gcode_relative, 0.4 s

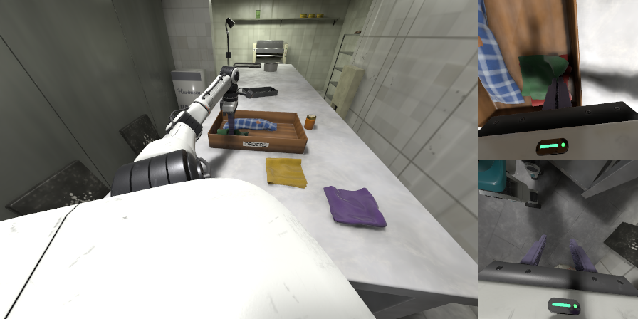R 320 -275 129, 0 0 -100, 100 0 0, 61. L 278 759 63, 2 5 -100, -43 -90 -5, 3. Base. Head 72 38. Camera 97 82 445, 24 75 -62, 95 -31 0

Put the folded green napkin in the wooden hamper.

T2 G91 G1 X-0.1 Y3.3 Z-15.9 A-2.0 B1.0 C0.0 S5.2
